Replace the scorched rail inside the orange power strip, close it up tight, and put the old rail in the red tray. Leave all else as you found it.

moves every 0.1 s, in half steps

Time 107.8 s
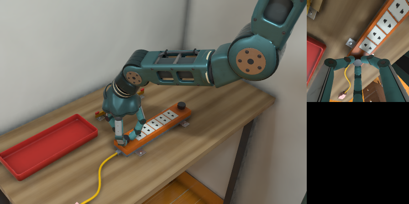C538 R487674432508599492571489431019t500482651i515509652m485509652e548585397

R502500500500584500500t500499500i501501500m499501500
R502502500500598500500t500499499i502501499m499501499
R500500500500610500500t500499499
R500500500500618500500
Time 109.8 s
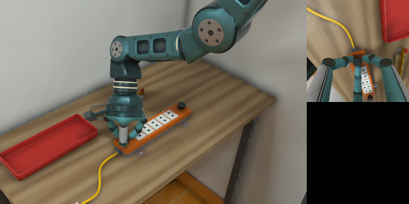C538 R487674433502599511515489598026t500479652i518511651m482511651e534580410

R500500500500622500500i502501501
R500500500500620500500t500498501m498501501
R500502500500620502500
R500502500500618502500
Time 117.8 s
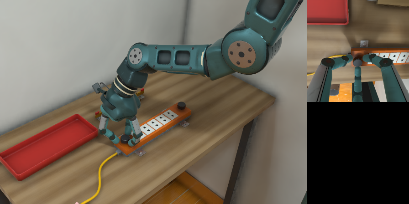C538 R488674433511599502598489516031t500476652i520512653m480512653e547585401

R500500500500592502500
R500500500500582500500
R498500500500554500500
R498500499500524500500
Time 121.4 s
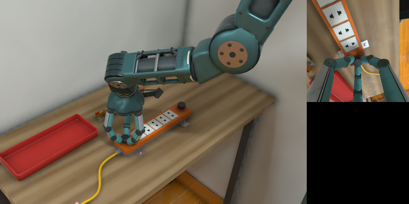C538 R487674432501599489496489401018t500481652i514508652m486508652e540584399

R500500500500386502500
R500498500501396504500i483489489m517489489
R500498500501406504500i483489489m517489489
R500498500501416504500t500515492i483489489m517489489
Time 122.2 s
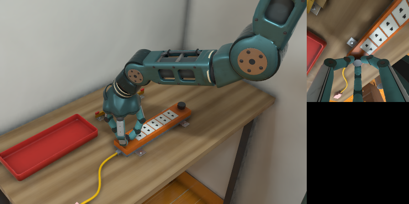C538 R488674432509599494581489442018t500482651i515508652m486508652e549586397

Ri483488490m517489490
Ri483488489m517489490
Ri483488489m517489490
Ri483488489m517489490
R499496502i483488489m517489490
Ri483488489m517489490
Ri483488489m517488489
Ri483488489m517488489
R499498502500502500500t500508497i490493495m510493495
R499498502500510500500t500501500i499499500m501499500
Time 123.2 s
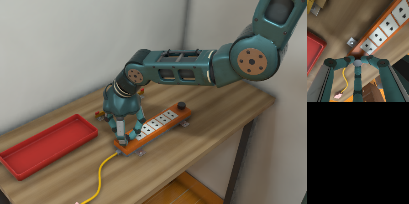C538 R488674432508599493580489441018t500481652i515509652m485508652e549586397

R499498502500528500500t500499500i501500500m499500500
R500498500500556500500t500499500i501501500m499501500
R500500500500578498500t500498499i501501499m499501499
R502500500500594498500t500497499i502501499m499501499
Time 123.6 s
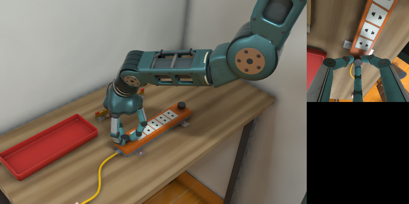C538 R487674433506599490549489414023t500479652i517510652m483510652e547585397

R502500500500606498500m498501499
R500500500502616500500t500499500
R500502500502620500500i502501500m498501500
R500500500500620500500t500500501i502501501m498501501
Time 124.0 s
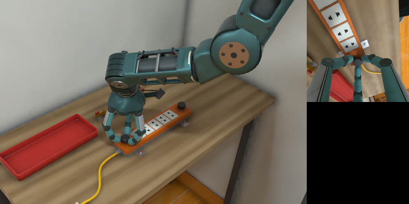C538 R488674433497599490472489405027t500478651i519511652m481511652e539584399

R500500500500622500500t500499501i502501501m498501501
R502500500500622498500
R502500500500622498500
R500500498500622500500
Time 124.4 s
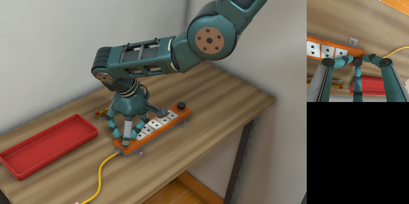C538 R488674433490599496409489459029t500477652i520511652m480511652e529580404

R500498498500622500500
R500498500498622500500
R500500500498622500500
R500500500500622500500
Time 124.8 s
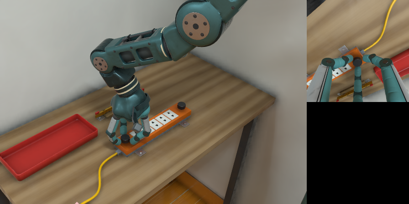C538 R487674432490599505410489542029t500477652i520512652m480511652e524576410

R500500500500620500500
R500500500498620500500
R500500500498622500500
R500500500498622500500
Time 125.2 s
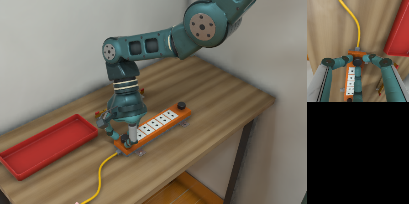C538 R487674432497599510473489596029t500477652i520512652m480511652e529578412

R500500500500622500500
R500500500500622500500
R500500500500622500500
R500500500500620500500
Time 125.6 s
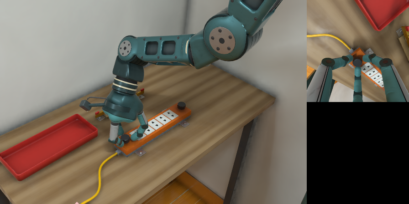C538 R487674433506599509555489583029t500477652i520512652m480511652e538582408

R500500500500620502500
R500500500500618502500
R500500500500616500500
R500500500500608500500
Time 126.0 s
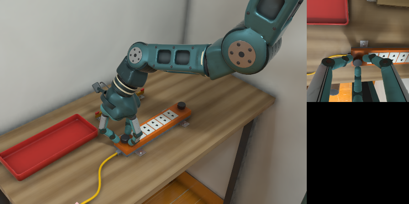C538 R487674433511599502598489516029t500477652i520512652m480511652e546585401

R500500500500596502500
R500502500500588502500
R498500500500570502500
R498500499500538500500
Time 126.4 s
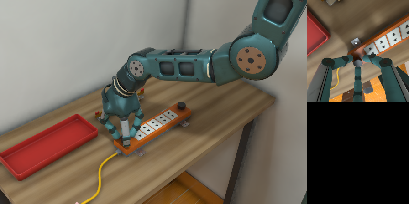C538 R487674433509599496592490462029t500477652i520512652m480511652e549586398

hold
R500500500500502500500
hold
hold
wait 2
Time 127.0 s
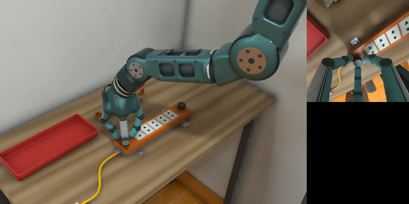C538 R487674433509599496591490460029t500477652i520512652m480511652e549586398

R502502500
hold
hold
hold
R500500500500498500500t500504500i496498500m504498500
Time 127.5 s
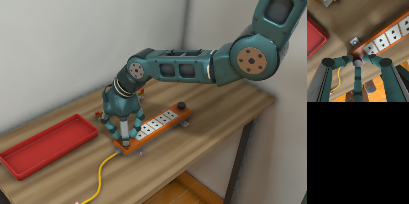C538 R488674433509599496591490460029t500477652i520512652m480511652e549586398

R500500498500496500500
R500500500500492500500t500504500i496497500m504497500
R500500500500482500500t500504500i496498500m504498500
R502500500500458498500t500503499i496498498m504498498
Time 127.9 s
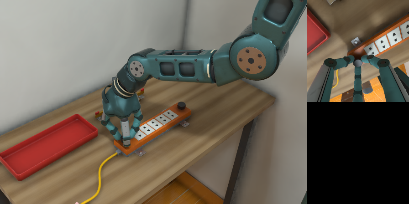C538 R487674433510599497595490469021t500481653i516509653m484509653e549586398

R501500498500434498500t500508496i489493494m512493494
R501500498500416500500t500514492i482490488m519489488
R501500498500402500500t500516492i481489488m519489488
R501498498500390500500t500514493i483490490m517490490
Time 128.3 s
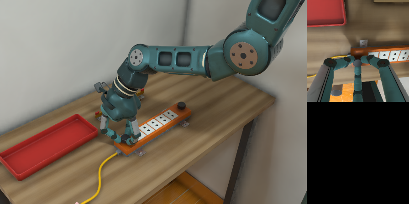C538 R488674432511599504595489529018t500481652i515508651m486508652e547585400

R501498498500382500500t500515493i482490490m517490490
R501498498500378500500
R501498498500376500500m517490489
R501498498498378500500
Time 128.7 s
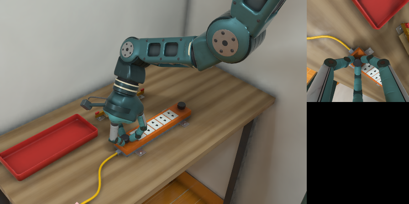C538 R488674433504599511541489591018t500482652i515509652m486508652e540583407

R502498500500378498500
R502498500500378498500
R502498500500378498500
R502498500500378498500
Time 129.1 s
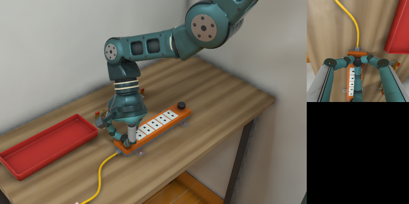C538 R488674433495599510458489590018t500482652i515509652m486508652e530578412

R504498499500378500500
R504498499500378500500
R502498500500378500500
R502498500501378498500
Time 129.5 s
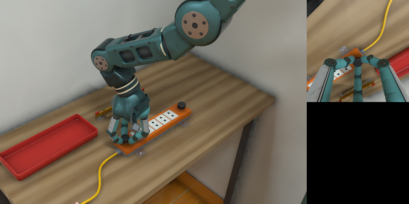C538 R487674433489599502404489527018t500482651i515508652m485508652e524576411

R502498500502378500500
R502498500500378500500
R502498501500378500500
R500498502500378502500
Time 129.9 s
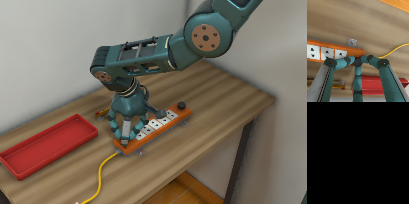C538 R488674433492599493417489446018t500482651i515508652m485509652e528579405

R500498500500378502500
R500498500500378502500
R500498500500378502500
R500498500501378504500
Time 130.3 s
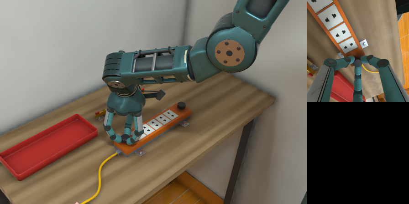C538 R488674433500599489486489402018t500482652i514508652m485509652e538583400

R500498500501382504500
R500498498501386504500
R500498500500396502500
R500498500499408502500
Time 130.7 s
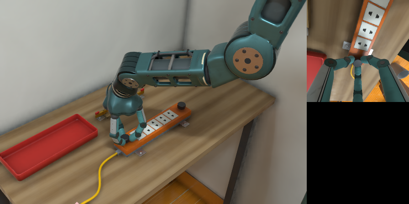C538 R488674433508599492558489419018t500482652i514508652m485509652e546585398

R500498500499418502500i483489489m517489489
R500498500499446504500i484489489m517489489
R500498500499476504500i484489489m517489489
Ri484489489m517489489
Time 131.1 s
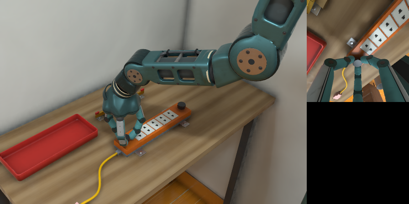C538 R488674433510599494581489443018t500482652i514508652m485509652e549586397

Ri484489489m517489489
Rt500512494i487491492m514491492
R500498500500510502500t500505498i495496497m506496497
R500498500500520502500t500499500i501500500m499500500
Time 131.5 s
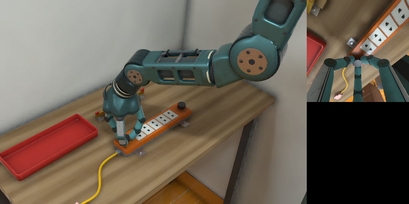C538 R488674433509599495579489440019t500481652i515508652m485509652e549586397

R500498500498542500500t500499500
R500500500498568500500t500498500i501501500m499501500
R500500500499584502500t500498500i502501500m498501500
R500500500500598502500i502501500
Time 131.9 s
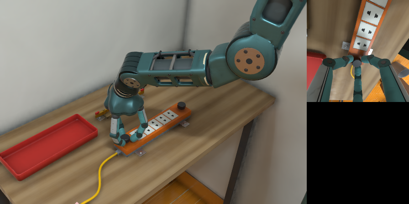C538 R488674432505599490543489410024t500478652i516509652m483510652e547585397

R500498500500608500500t500499499i502501500
R498498500502618500500
R498500500500622500500i502501500m499501500
R498500500500622500500t500501500
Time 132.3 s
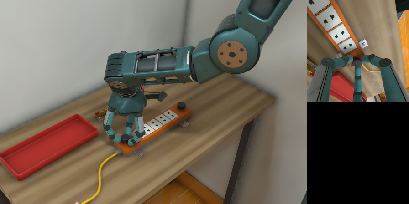C538 R488674432496599490463489408027t500477651i518510652m481511652e539583400

R500500500500622500500t500500501
R502500500500622498500i502501500m499501500
R502500500500622498500t500499501
R500498500500620500500
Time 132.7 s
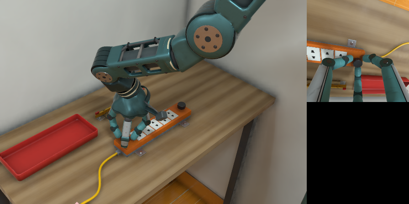C538 R488674432490599497406489467029t500477652i520511652m480511652e529579405

R500498500500620500500t500499500
R500498500498622500500i501500501
R500500500498622500500m499500500
R500500500500622500500
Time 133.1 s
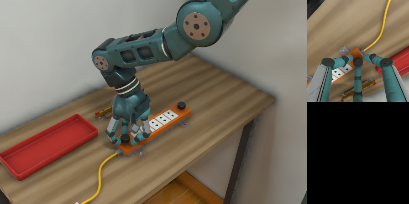C538 R488674432490599505414489549031t500476652i521512653m480512652e525576411

R498500500500622500500
R498500499498622500500
R500500498498622500500
R500500500500622500500
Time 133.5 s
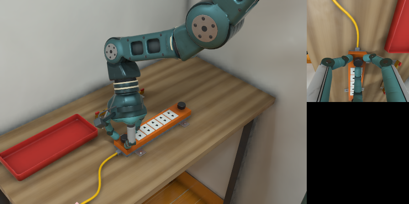C538 R488674432498599511481489598031t500476652i521512653m479512652e530578412

R500500500500620500500
R500500500500620500500
R500500500500622502500
R499500502500622502500
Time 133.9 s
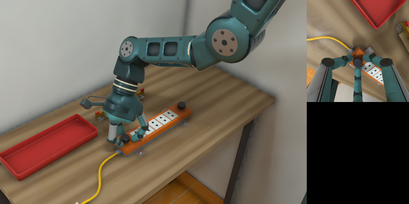C538 R488674432507599509562489578031t500476652i521512653m479512652e539582407

R500500500500622502500
R500500500500616500500
R502500500500612500500
R500500502500604500500
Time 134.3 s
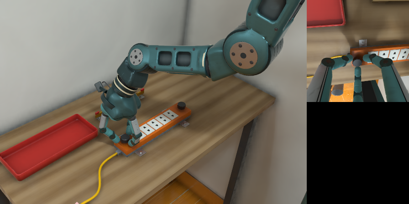C538 R488674433511599501599489509031t500476652i521512653m479512652e547585401

R500500500500594502500
R498500500500584502500
R498500499500558502500
hold
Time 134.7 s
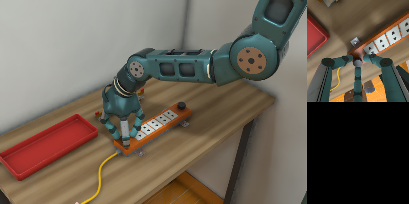C538 R487674433509599496591490461031t500476652i521512653m479512652e549586398

hold
hold
Rt500504500i496497500m503498500
R502500500500496498500t500505500i495497500m504498500
R502500500500492498500i495497500
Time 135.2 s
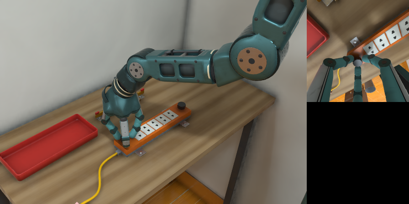C538 R488674432510599496592489462024t500480652i517510653m482510652e549586398

R500500500500482500500t500505500i495497499m504498500
R502502500500458500500t500501500i498499499m501500500
R501502498500434500500t500505497i493496496m506497497
R501500498500416500500t500509495i488493493m511494494
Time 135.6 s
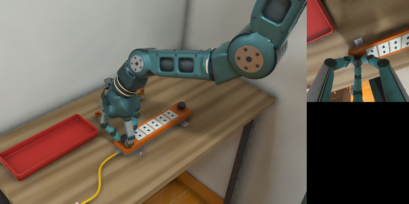C538 R488674433511599500599489494020t500481652i515509652m484509652e548585399

R501500498500402500500t500512494i486492492m513492492
R501500498500390500500t500513494i485491492m514492492
R501500498500382500500t500514493i483490490m515491491
R501498498500378500500t500516493i482489489m517490490
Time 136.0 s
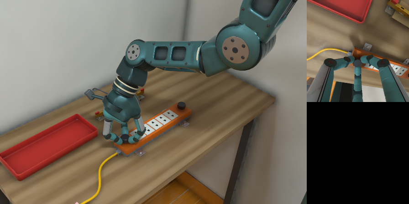C538 R488674433508599508575489565018t500482652i515508652m485509651e544584403

R501498498500378498500
R503498497500378498500t500515493
R504498499500378498500i482489489
R504498499500378498500
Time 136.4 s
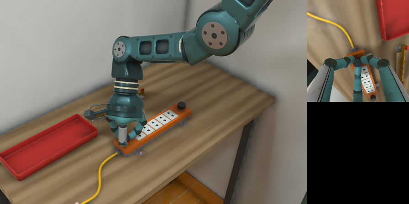C538 R487674433499599511500489599018t500482652i515508652m485509651e535581410

R504498499500378498500
R504498499500378498500
R504498499500378498500
R502498500500378500500
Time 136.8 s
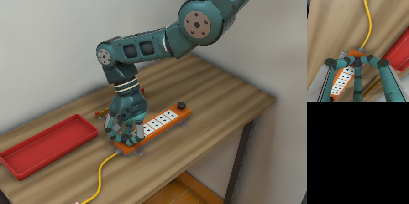C538 R488674432491599507424489565018t500482652i514508652m485509651e526576412

R502498501500378500500
R502500501502378500500
R500500502502378500500
R500500502502378500500
